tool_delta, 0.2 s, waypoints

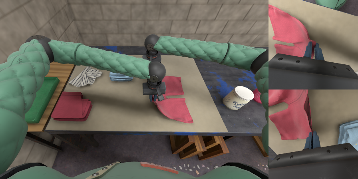R 114 556 590, 7 100 0, -100 7 0, 3. L 105 557 365, 8 100 0, -100 8 1, 11. Base. Head 0 52. Camera 1521, 0 79 61, 100 0 0

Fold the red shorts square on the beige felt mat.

R481497442496500500497 L482496441495500500495 B500500500
